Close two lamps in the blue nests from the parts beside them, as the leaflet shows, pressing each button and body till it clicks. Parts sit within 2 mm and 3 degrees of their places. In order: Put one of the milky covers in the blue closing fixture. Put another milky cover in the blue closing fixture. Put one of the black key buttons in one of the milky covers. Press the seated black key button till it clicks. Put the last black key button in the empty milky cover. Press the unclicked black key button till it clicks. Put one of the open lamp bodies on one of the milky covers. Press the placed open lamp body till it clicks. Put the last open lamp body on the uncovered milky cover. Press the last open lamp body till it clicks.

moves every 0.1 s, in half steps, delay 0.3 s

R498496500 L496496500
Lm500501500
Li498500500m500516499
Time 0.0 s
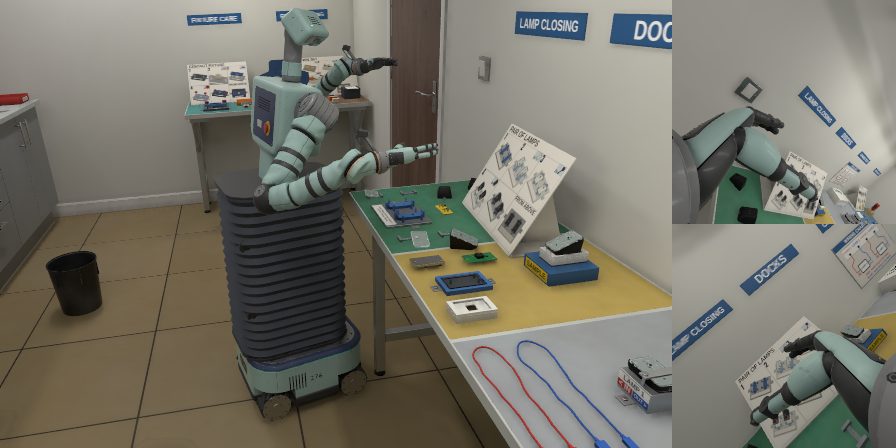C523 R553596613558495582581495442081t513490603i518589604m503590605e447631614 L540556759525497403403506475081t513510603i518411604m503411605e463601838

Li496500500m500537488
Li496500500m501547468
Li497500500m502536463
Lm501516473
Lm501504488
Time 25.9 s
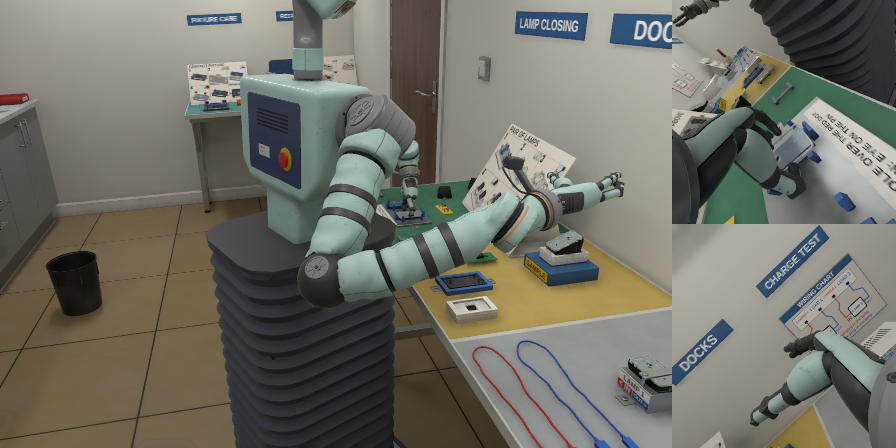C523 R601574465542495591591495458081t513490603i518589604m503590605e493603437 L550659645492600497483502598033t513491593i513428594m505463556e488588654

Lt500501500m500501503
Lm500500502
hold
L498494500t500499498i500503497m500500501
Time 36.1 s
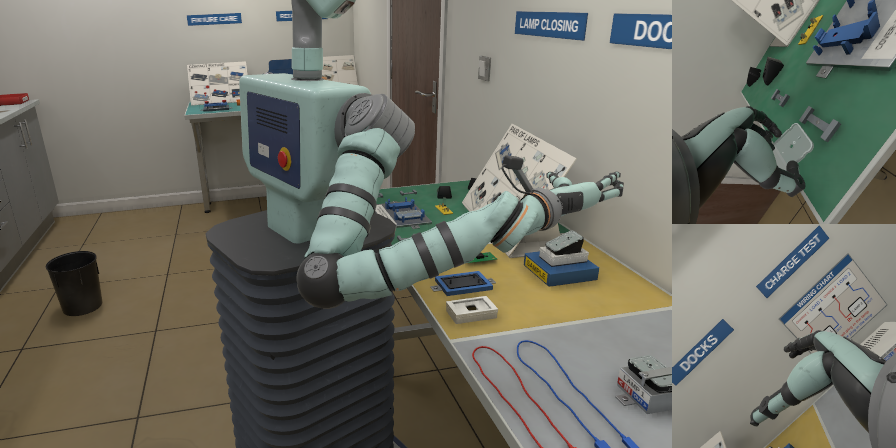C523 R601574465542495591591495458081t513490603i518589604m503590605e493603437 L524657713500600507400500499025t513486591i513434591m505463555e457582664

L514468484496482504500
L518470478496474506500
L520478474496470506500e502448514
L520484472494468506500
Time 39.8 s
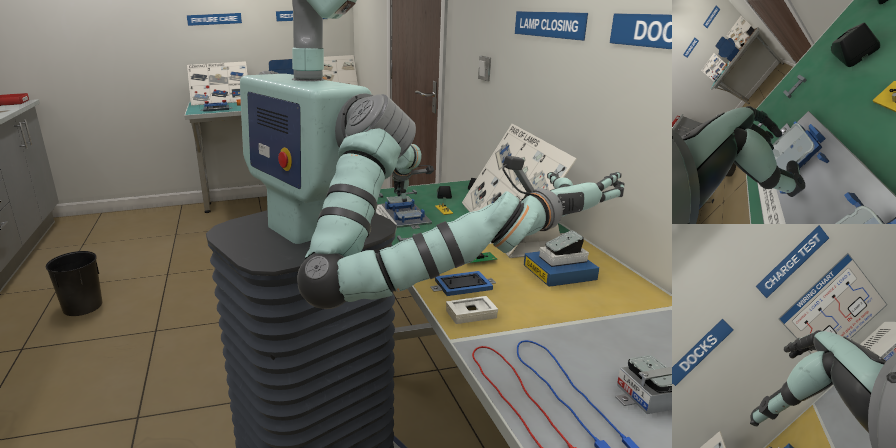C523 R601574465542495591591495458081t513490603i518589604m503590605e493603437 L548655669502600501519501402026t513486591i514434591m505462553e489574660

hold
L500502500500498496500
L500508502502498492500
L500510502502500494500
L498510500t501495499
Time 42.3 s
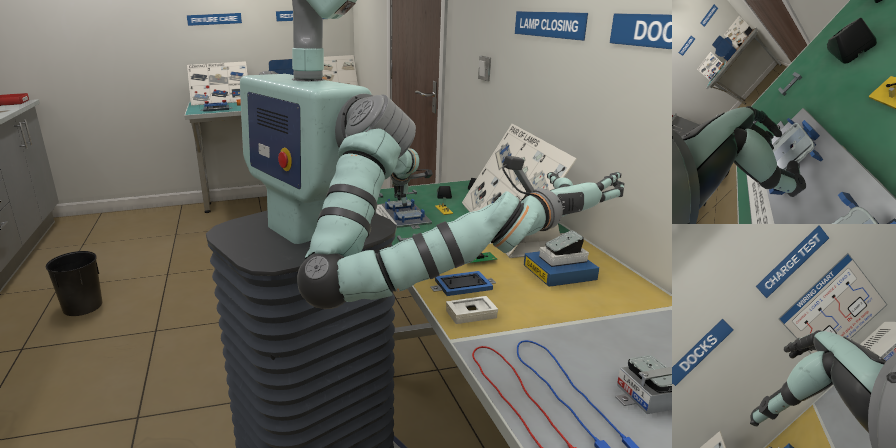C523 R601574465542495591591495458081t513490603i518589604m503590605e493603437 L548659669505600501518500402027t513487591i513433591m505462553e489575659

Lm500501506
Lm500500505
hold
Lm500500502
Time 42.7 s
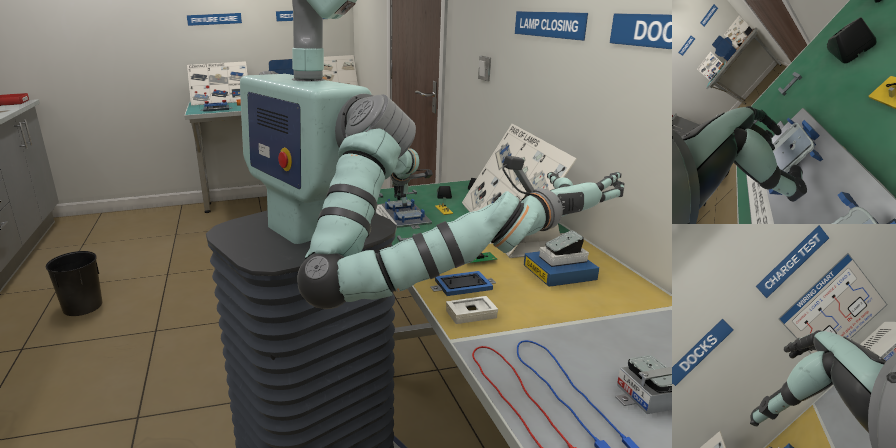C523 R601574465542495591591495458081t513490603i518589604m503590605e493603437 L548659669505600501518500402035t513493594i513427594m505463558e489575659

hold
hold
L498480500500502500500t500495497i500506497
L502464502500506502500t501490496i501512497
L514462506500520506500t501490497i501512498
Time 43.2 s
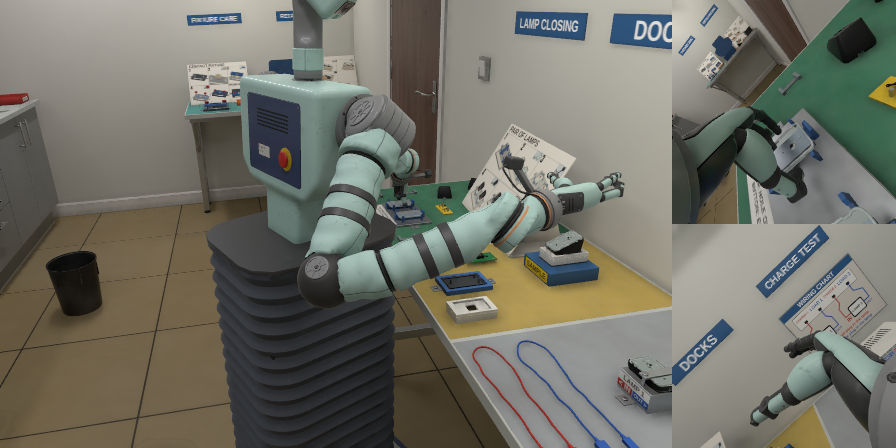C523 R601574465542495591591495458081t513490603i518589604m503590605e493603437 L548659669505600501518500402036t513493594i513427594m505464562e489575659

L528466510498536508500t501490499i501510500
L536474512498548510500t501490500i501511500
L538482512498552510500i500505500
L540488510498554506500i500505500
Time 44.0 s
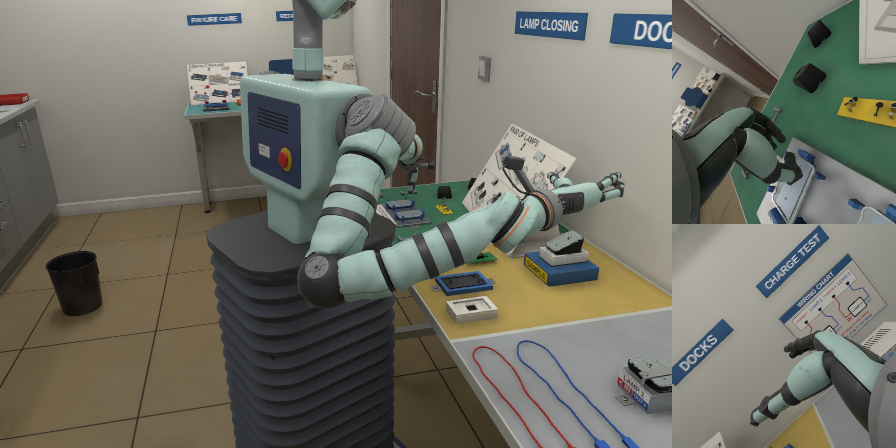C523 R601574465542495591591495458081t513490603i518589604m503590605e493603437 L560650673495600499467498405008t514475591i515446592m505464562e489570661

L540500502496556498500t500497500
L542504499496556496500t500496500
L542508497496554494500t500499499i500503499
L540512494498554492500t500499500i500501500
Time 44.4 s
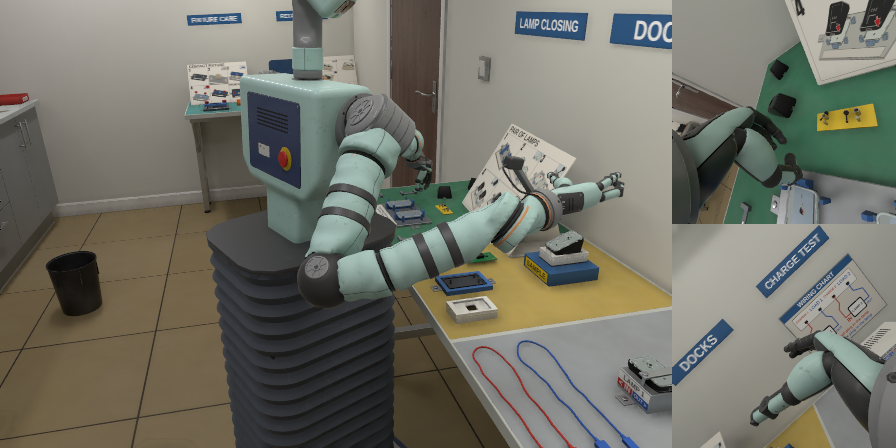C523 R601574465542495591591495458081t513490603i518589604m503590605e493603437 L568650673494600499436495423008t514477591i515448592m505464562e490569660

L538516494500552492500t500500499i500502499
L530522496500540492500t500499500i500499500
L518524498500526492500
L508514498500512494500
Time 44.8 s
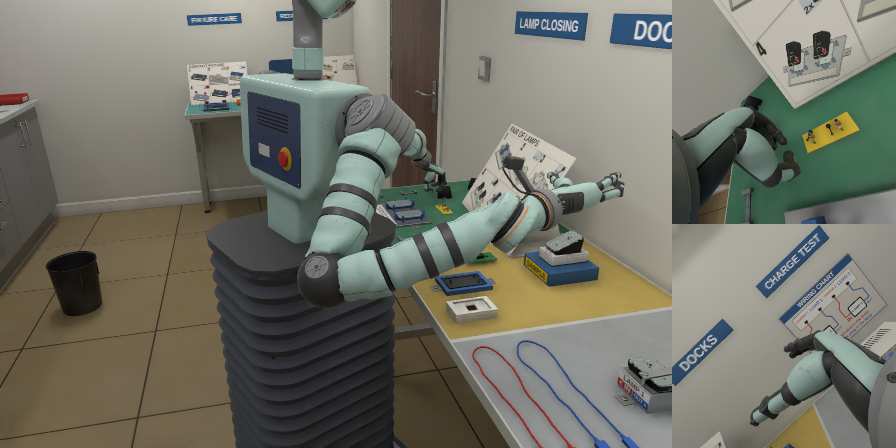C523 R601574465542495591591495458081t513490603i518589604m503590605e493603437 L578653673496600499408496461004t514474590i515450592m505464562e495573657

hold
L498498500
hold
hold
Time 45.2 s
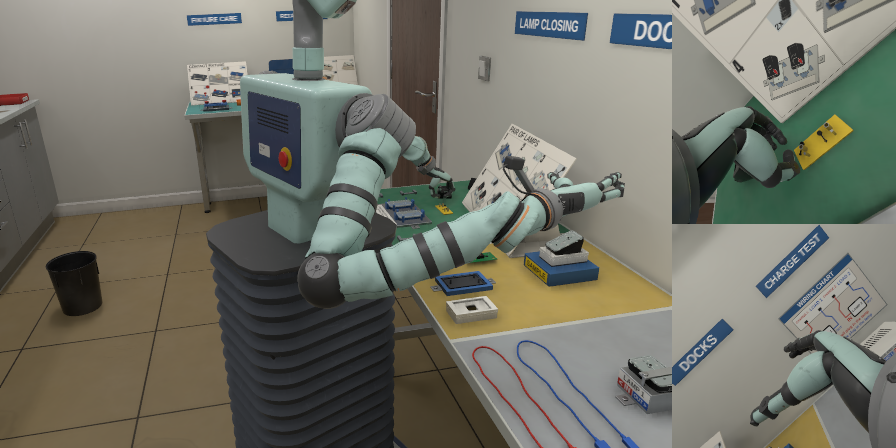C523 R601574465542495591591495458081t513490603i518589604m503590605e493603437 L582657672500600499403500477004t514473590i515449592m505464562e496578654

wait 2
L498508500502514500500
L500520498502524500500
L500524498500516500500
L498522500
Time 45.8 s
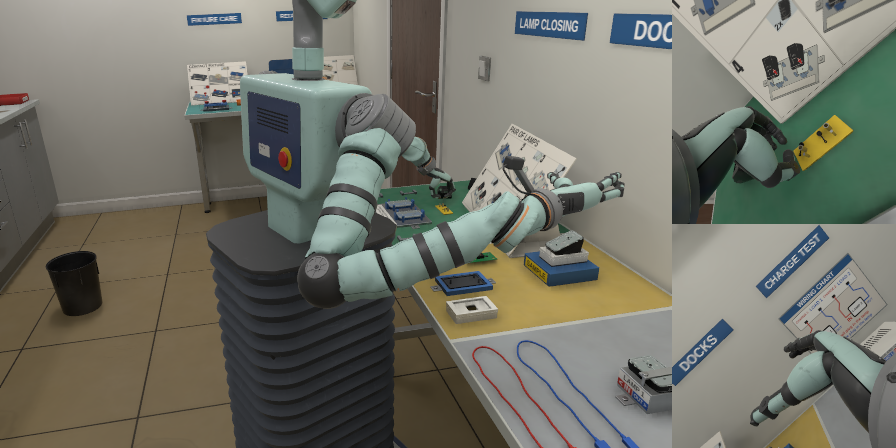C523 R601574465542495591591495458081t513490603i518589604m503590605e493603437 L582657672500600499403500477004t514473590i515449592m505464562e497578654

L498516500
L498510498
L498504500
hold
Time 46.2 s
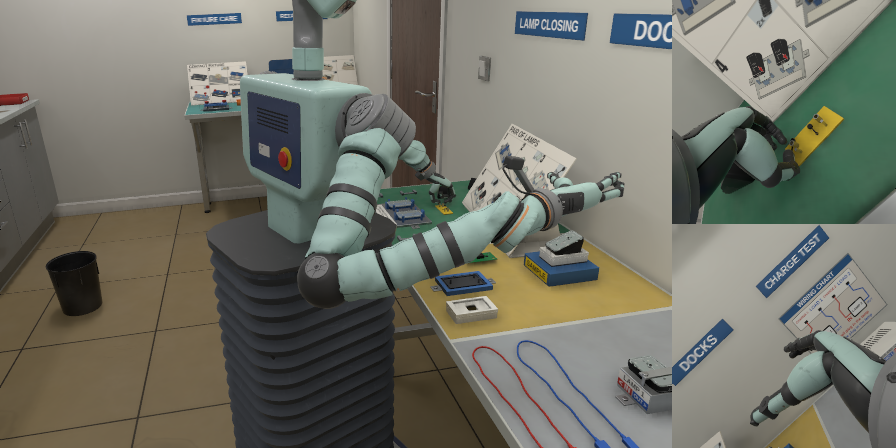C523 R601574465542495591591495458081t513490603i518589604m503590605e493603437 L583663672500600500401500488004t514473590i515449592m505464562e498586649

hold
Lt500498500i500502501
Li500501500
Lt500497499i500503499m500500498
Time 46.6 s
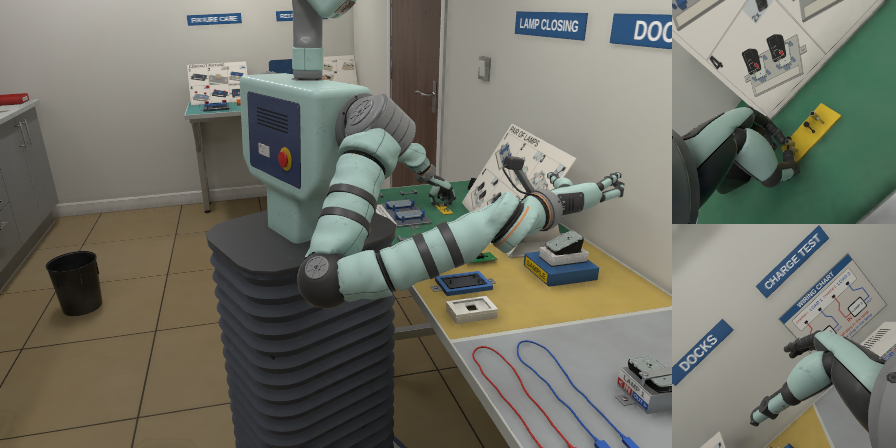C523 R601574464542495591591495458081t513490603i518589604m503590605e493603437 L583664672500600500401500488004t514473590i515449591m505464562e499587649

L498500500500496500500t500497499m500500497
L498498502500490500500
L500498504500486500500m500500497
L500498502500486500500t500499500i500501500
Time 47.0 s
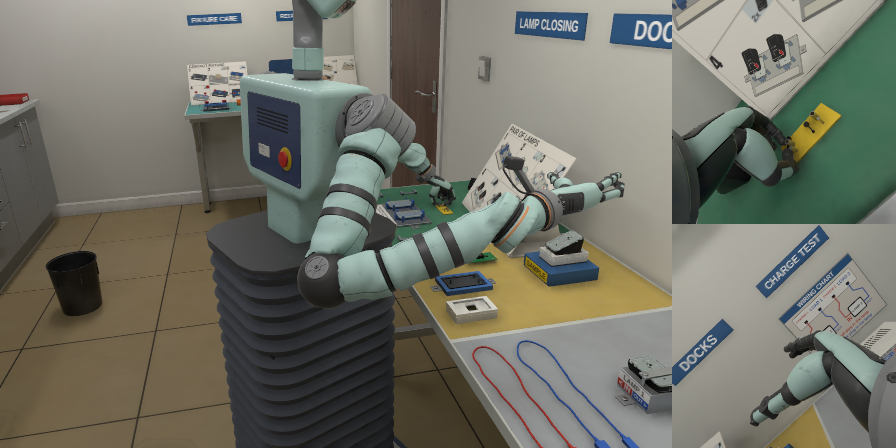C523 R601574464542495591591495458081t513490603i518589604m503590605e493603437 L583664672500600500401500487001t515470590i515451590m505464561e499587649

Lt500499500m500500497
Li500501501
Lt500499499i500501500
Lt500498500i500501500m500499499
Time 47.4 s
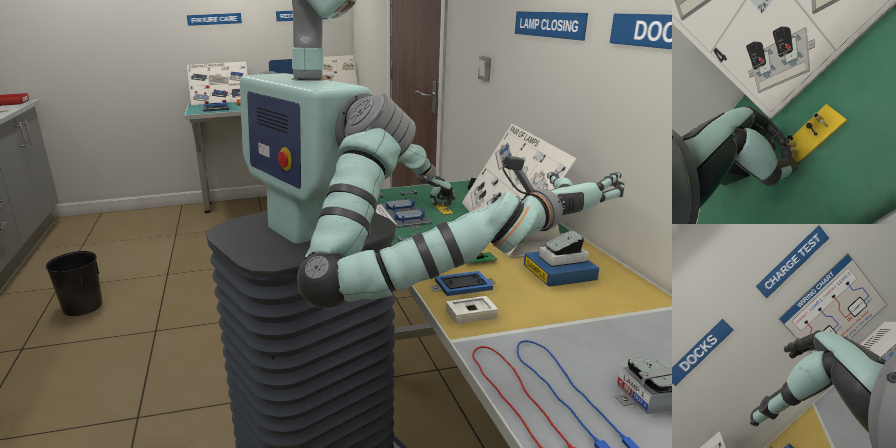C523 R601574464542495591591495458081t513490603i518589604m503590605e493603437 L583664672500600500402500478000t515468589i516453590m505464557e499585649

Li500501500m500499499
Li500501500
Li500502500
L498494500t500499500
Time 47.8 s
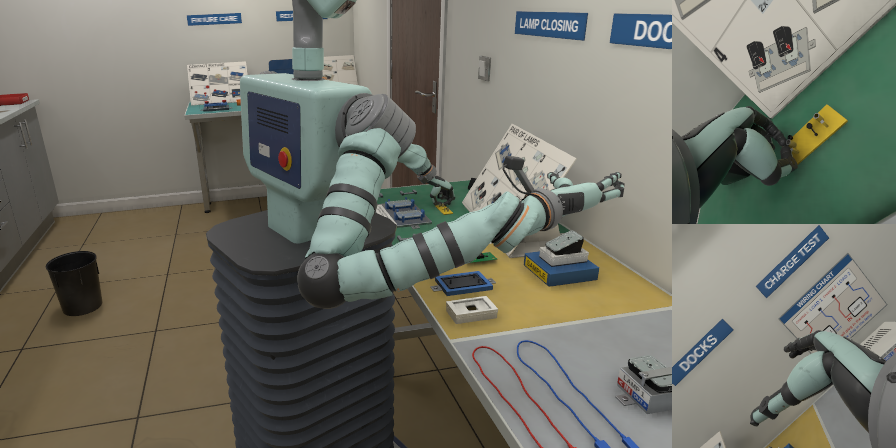C523 R601574465542495591591495458081t513490603i518589604m503590605e493603437 L583664672500600500402500478000t515467589i516454590m505463555e499585649

L500490502e502488504
L500488502
L500486500i500501500
L500482500m500500501
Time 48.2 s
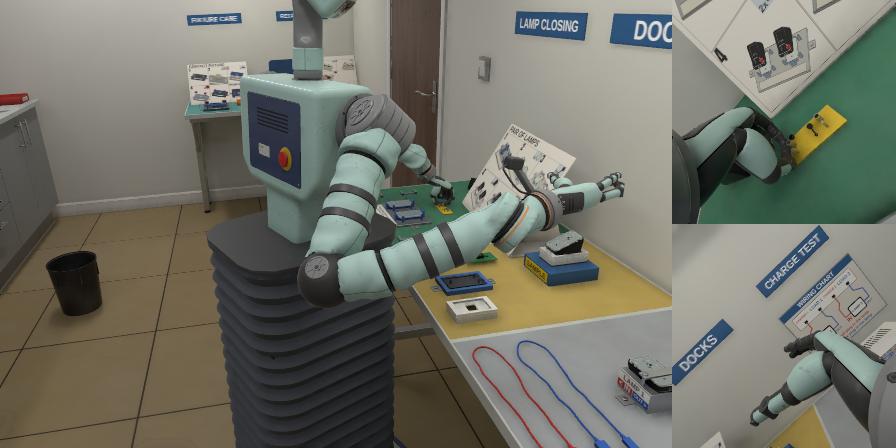C523 R601574465542495591591495458081t513490603i518589604m503590605e493603437 L583664672500600500402500478000t515467589i516455590m505463555e499585649

L498482500
L498480500m500500502
L498480500
L498484500
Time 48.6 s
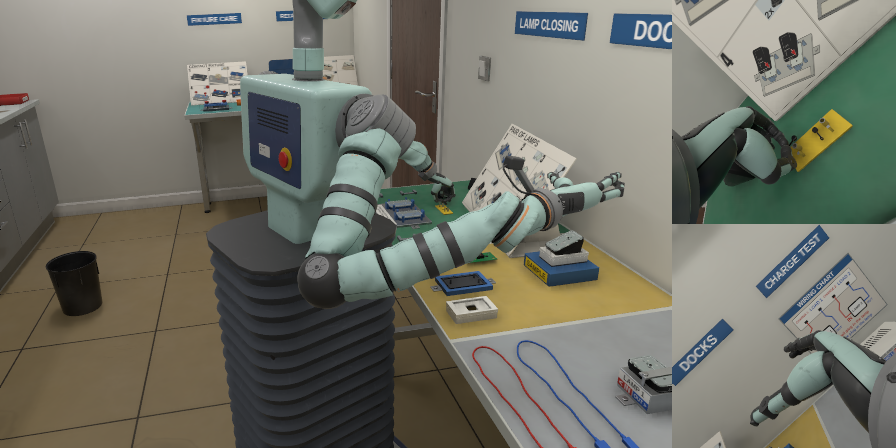C523 R601574465542495591591495458081t513490603i518589604m503590605e493603437 L584661673500600500402500478000t515466590i516455591m505463555e499582651

hold
hold
hold
hold
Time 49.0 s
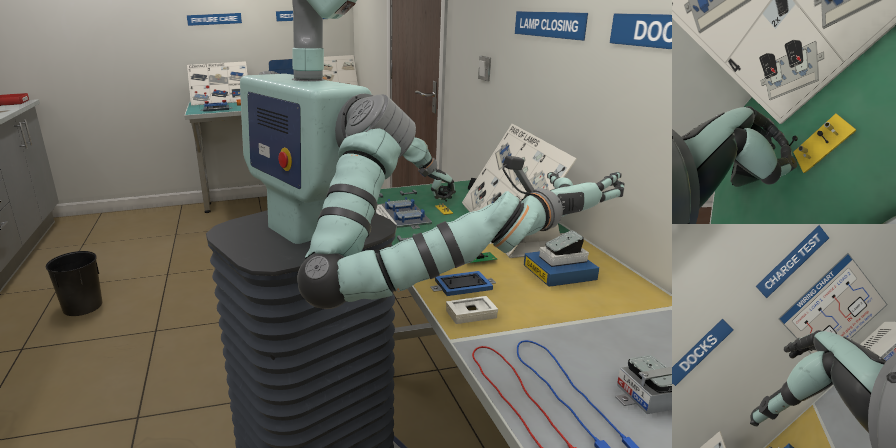C523 R601574465542495591591495458081t513490603i518589604m503590605e493603437 L583658673500600500402500478000t515466590i516455591m505463557e499579652

hold
hold
hold
L492494498500492500500
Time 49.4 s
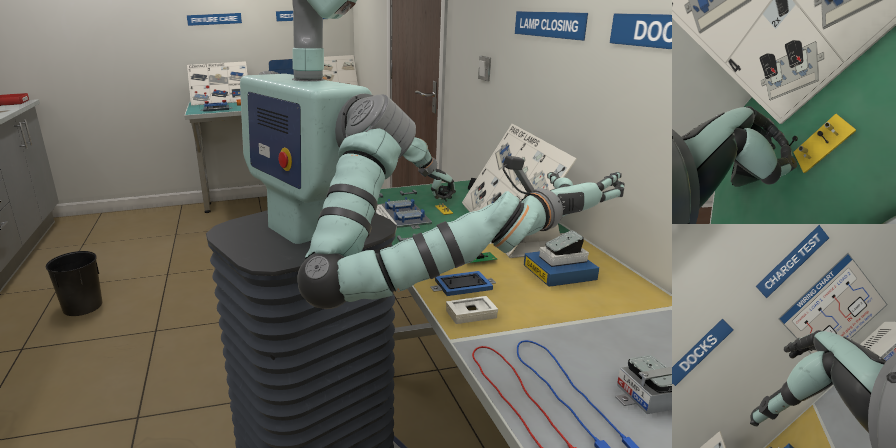C523 R601574465542495591591495458081t513490603i518589604m503590605e493603437 L583658673500600500402500478000t515466590i516455591m505463557e499579652

L484494498500486500500
L480494498500484500500
L482496498500484500500
L482496498498484502500e496480508
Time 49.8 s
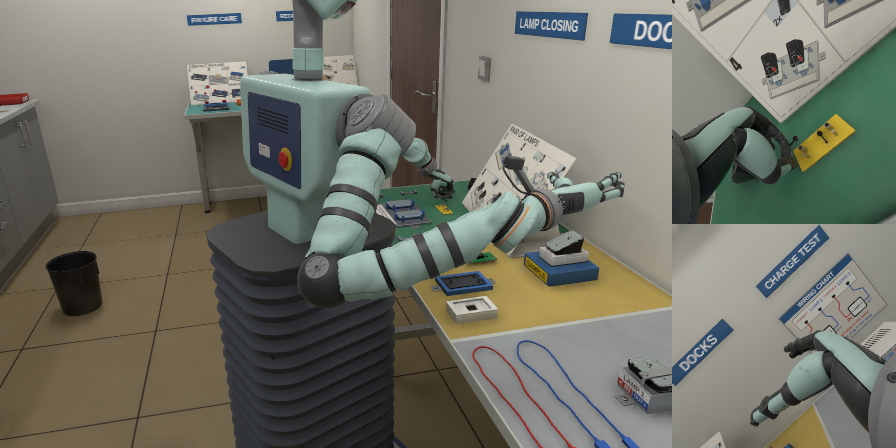C523 R601574465542495591591495458081t513490603i518589604m503590605e493603437 L582658673500600500404500473000t515466590i516455591m505463557e498577654

L482496496498484502500e496482508
L480496498500484500500e490488510
L482494498500484500500
L482494498500482500500
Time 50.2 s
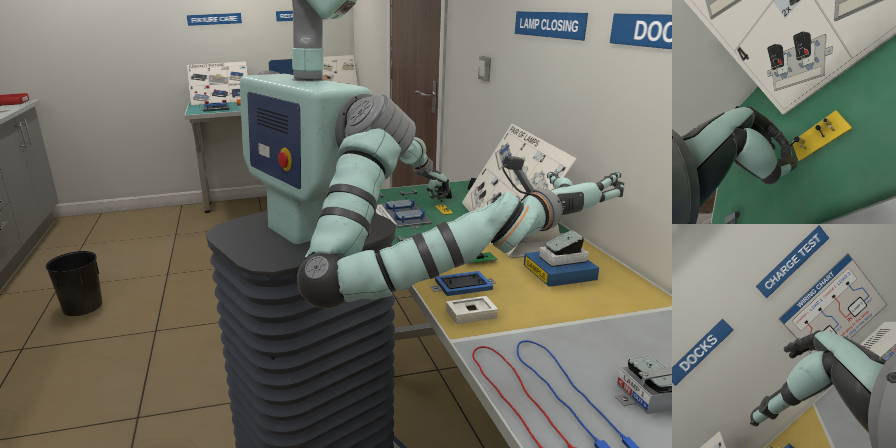C523 R601574465542495591591495458081t513490603i518589604m503590605e493603437 L579658672499600499407499463000t515466589i516455591m505463557e497574656

L482496498500482500500
L482496498500484500500
L482496498498484500500
L482494498498484500500i500501500
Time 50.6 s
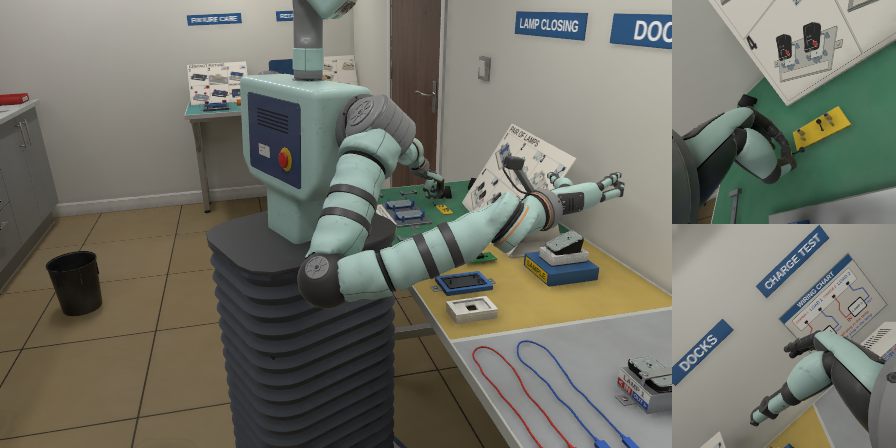C523 R601574465542495591591495458081t513490603i518589604m503590605e493603437 L575657672499600500413499451000t515466589i516455591m505463557e494572658

L482494496500484502500t500499500
L482496498500484502500t500498499i500502499m500500499
L482496498500484500500
L482496498500484500500
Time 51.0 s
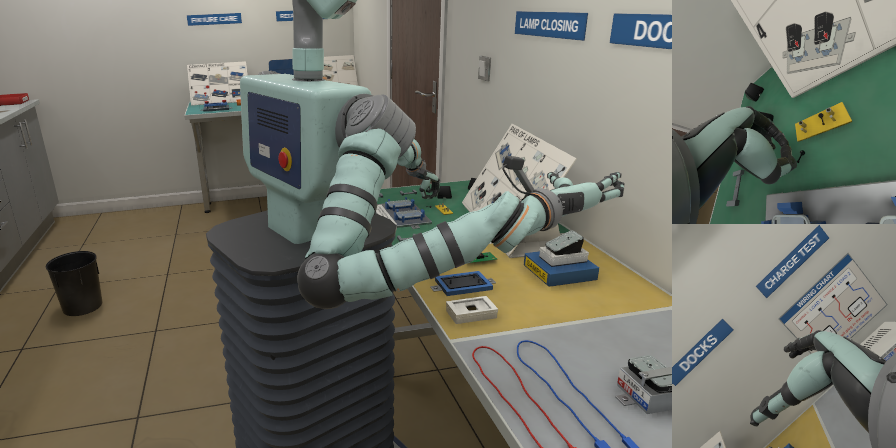C523 R601574465542495591591495458081t513490603i518589604m503590605e493603437 L572657672499600499420499441000t515466589i516455591m505463557e491572659

L484496498500486500500t500499500i500501500m500500499
L490496500500492500500m500501500
L496496500m500500501
Lm500500501
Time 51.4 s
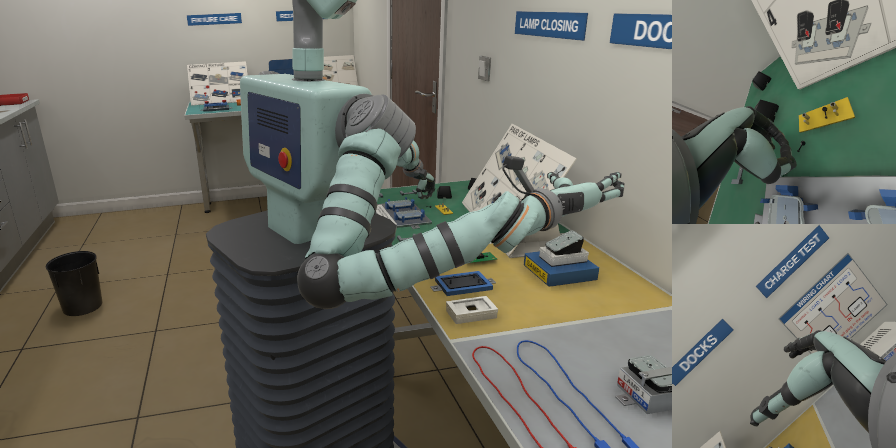C523 R601574465542495591591495458081t513490603i518589604m503590605e493603437 L568657671499600499428498430000t515466589i516456591m505463556e489572660

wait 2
L504496494500488500500m500500501
L510498488502474500500t500502500i500498500m500501503
L514502488502472500500t500504501i499496501m500501503
L512506490502476498500t500505501i499495501m500501503
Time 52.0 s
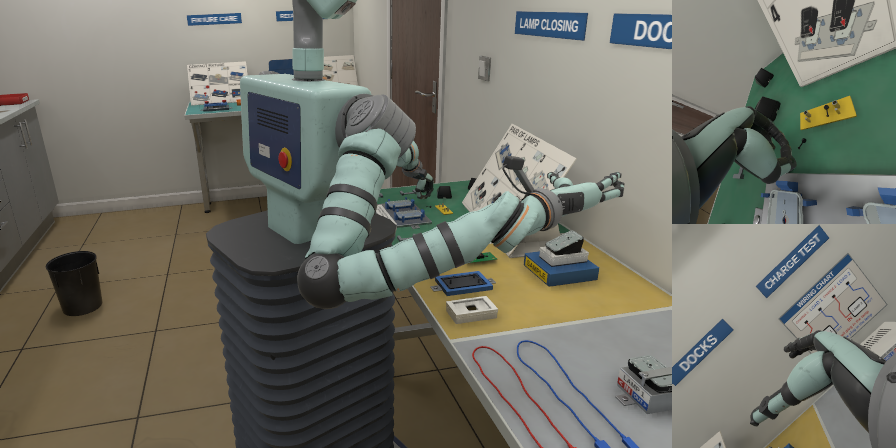C523 R601574465542495591591495458081t513490603i518589604m503590605e493603437 L568657671499600499430498429000t514466590i516456591m505463557e489573660

L506512494502484498500m500500502
L500516496i500498500m500500502e514508488
L498510500e508502494
Lm500499502
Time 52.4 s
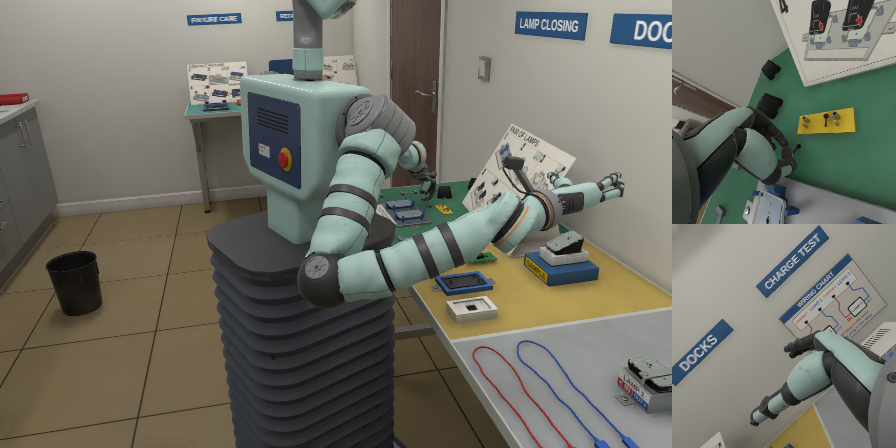C523 R601574464542495591591495458081t513490603i518589604m503590605e493603437 L571658669500600499445499417000t514469590i515451592m506464560e494576656

hold
hold
hold
hold
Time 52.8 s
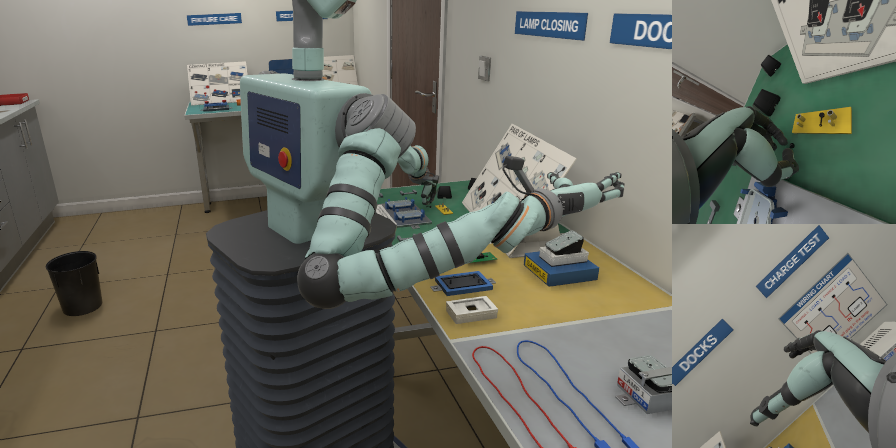C523 R601574465542495591591495458081t513490603i518589604m503590605e493603437 L571660669500600500446500416001t514471591i515450592m506464562e495577656

hold
L498504500
L498510500
L498510500
L498508500
L498504498
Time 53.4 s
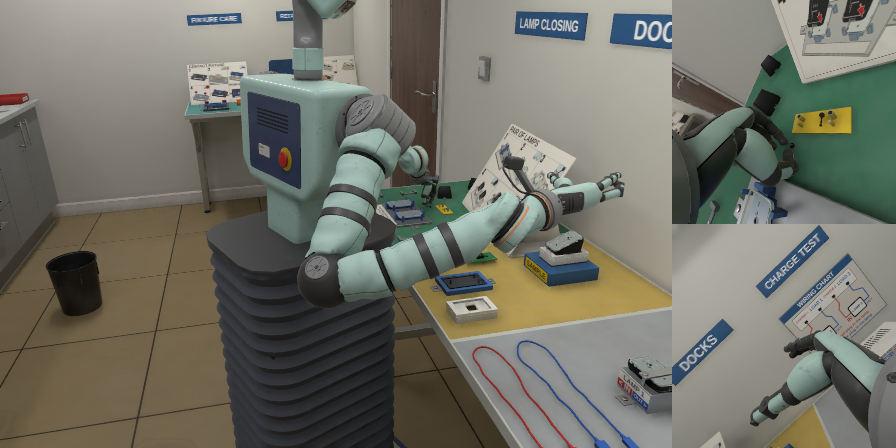C523 R601574465542495591591495458081t513490603i518589604m503590605e493603437 L571661669500600500446500416002t514471591i515450592m506463563e495578655

L498502498
L498502500
hold
L500500502
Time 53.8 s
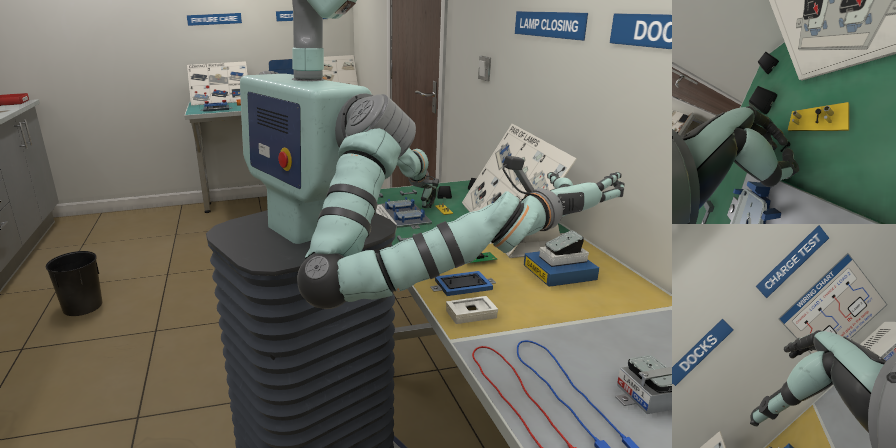C523 R601574464542495591591495458081t513490603i518589604m503590605e493603437 L571663669500600500446500416002t514471591i515451591m506463563e495579655

Li499498502
L500500504
L500500504
L500500504i499497502
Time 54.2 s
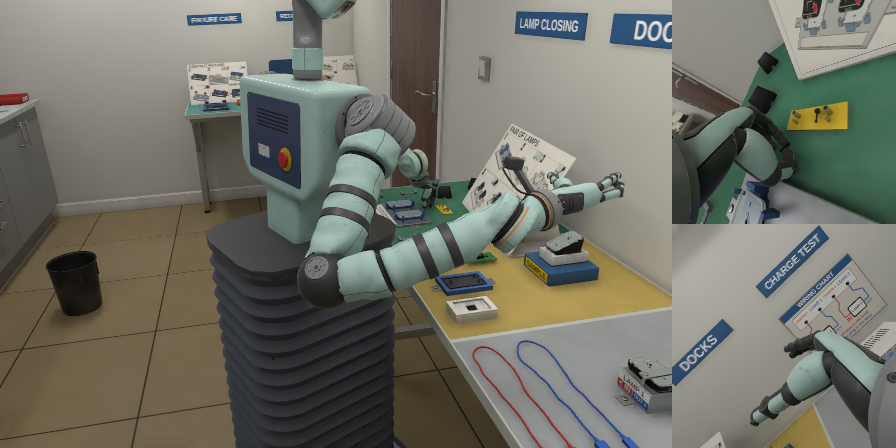C523 R601574464542495591591495458081t513490603i518589604m503590605e493603437 L571663669500600500446500416001t514471591i516451591m506463563e496579654

L500500506i499497502
L500502506
L500502504
L500502504
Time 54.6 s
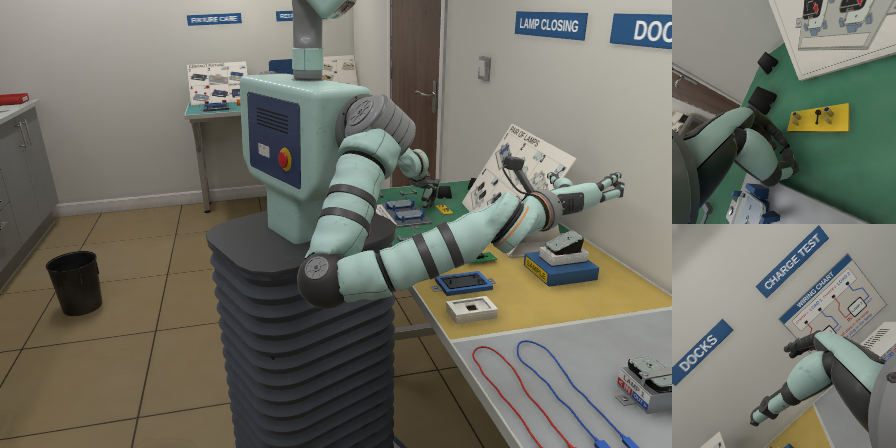C523 R601574464542495591591495458081t513490603i518589604m503590605e493603437 L571663669500600500446500416001t514471591i515451591m506463563e496579654

L500498504i500501500
L500492502i500501499
L498484500
L498478500i500501499
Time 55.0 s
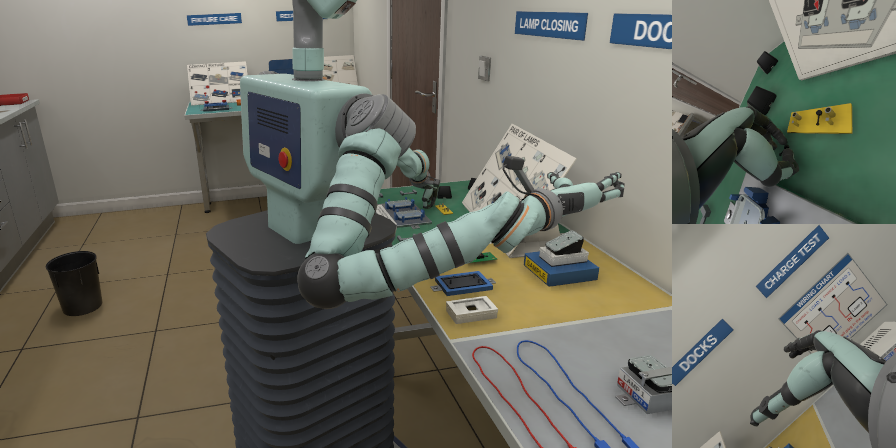C523 R601574465542495591591495458081t513490603i518589604m503590605e493603437 L572664670500600500446500416003t514471591i515449593m506463563e496580654

L498478500
L498484500
hold
hold
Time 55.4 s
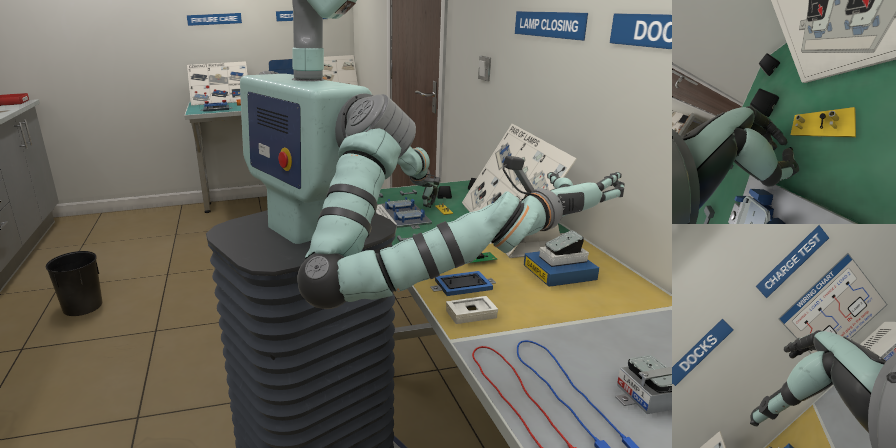C523 R601574464542495591591495458081t513490603i518589604m503590605e493603437 L572661670500600500446500416002t514471591i515450592m506463563e496578655

hold
L494496508500488500500t500501500i500499500
L490494516500478500500
L490494518500476500500
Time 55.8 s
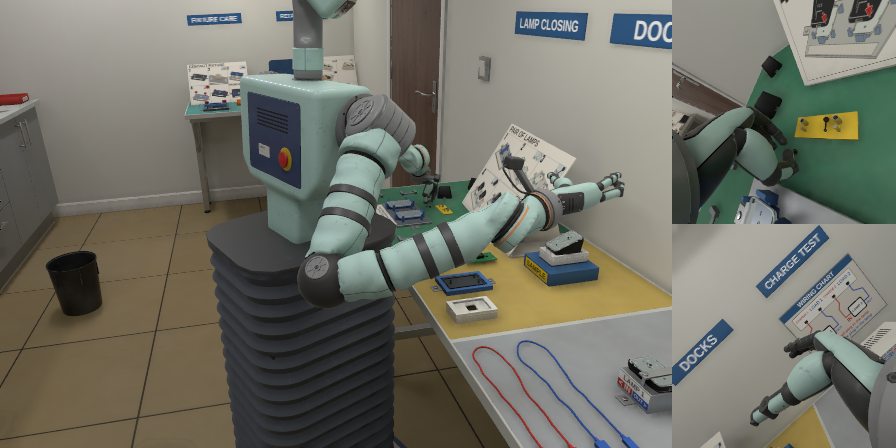C523 R601574465542495591591495458081t513490603i518589604m503590605e493603437 L572660670500600500446500416002t514471591i515450592m506463563e496577655

L492496516500478500500
L494496510500486500500
hold
hold
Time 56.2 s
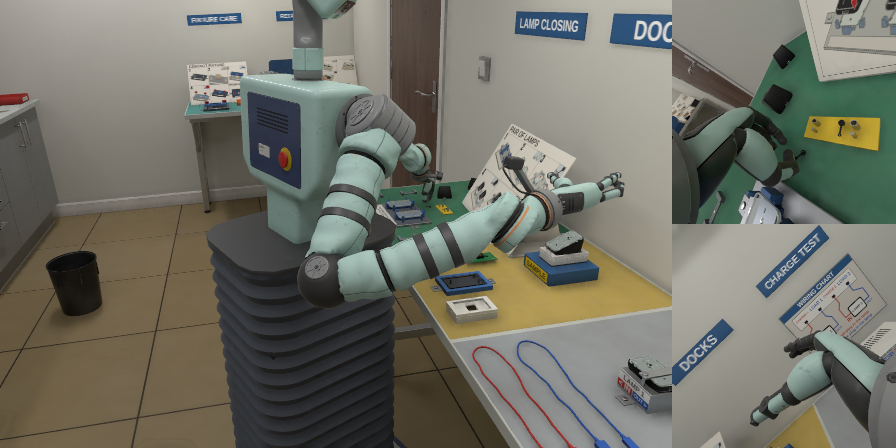C523 R601574465542495591591495458081t513490603i518589604m503590605e493603437 L571660674500600500459500409003t514472591i515449592m506463563e496578655

hold
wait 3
L502502492500512500500
L506506482500524500500
L506508484500522498500
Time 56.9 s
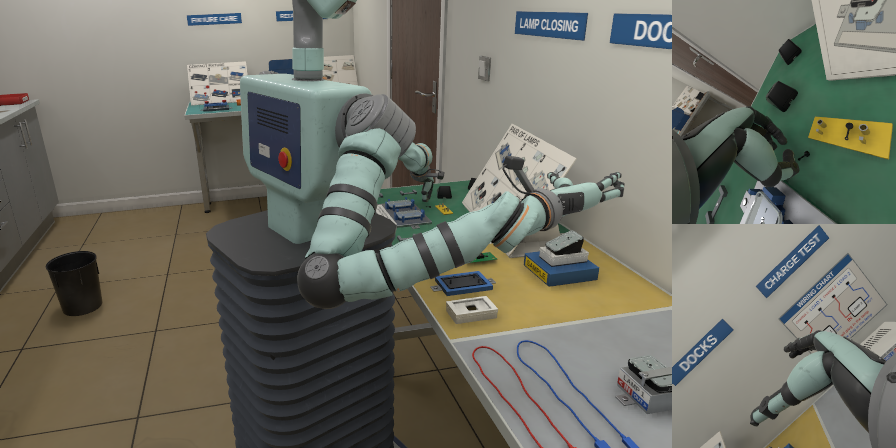C523 R601574465542495591591495458081t513490603i518589604m503590605e493603437 L570660675500600500462500407003t514472591i515449592m506463563e497578654

L504508488500516498500
L502508494500510500500e506500496
L500508498
L500504500
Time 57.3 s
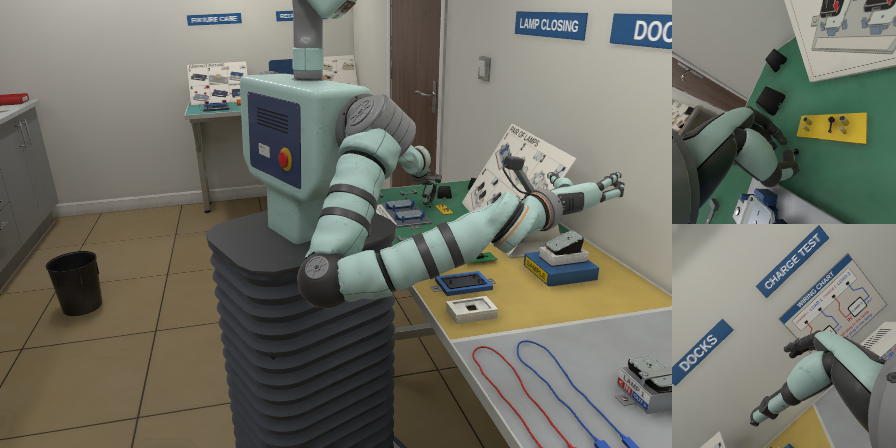C523 R601574465542495591591495458081t513490603i518589604m503590605e493603437 L572662671500600500449500414003t514472591i515449592m506463563e496579654

hold
hold
L498496502
L500496504
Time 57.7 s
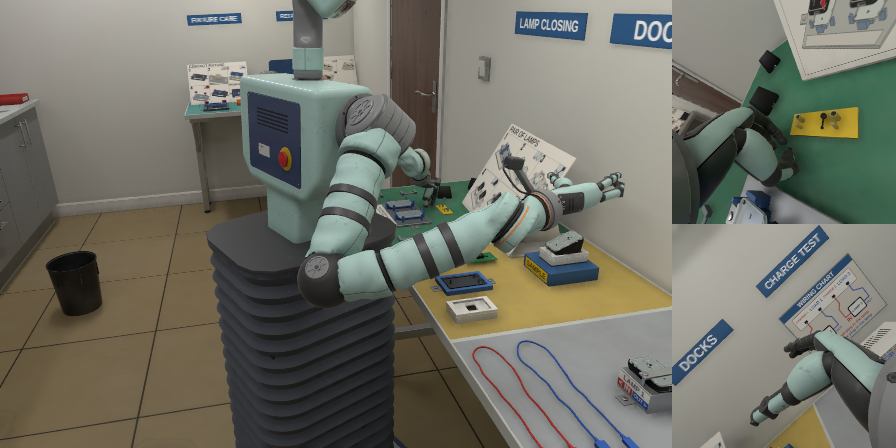C523 R601574465542495591591495458081t513490603i518589604m503590605e493603437 L572664671500600500447500415003t514472591i515449592m506463563e497579653

hold
L500496502
L500496502
L500494502
L500494502
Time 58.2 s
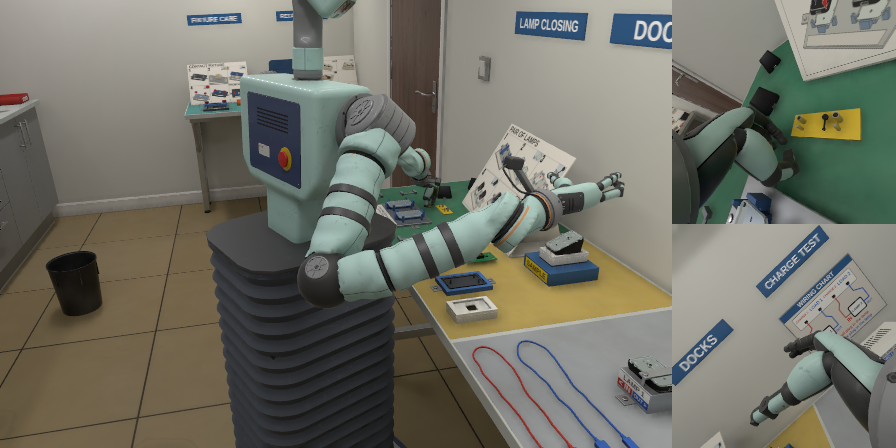C523 R601574465542495591591495458081t513490603i518589604m503590605e493603437 L573663672500600500447500415003t514472591i515449592m506463563e497579653

L500496504
hold
L498498504
L498498504
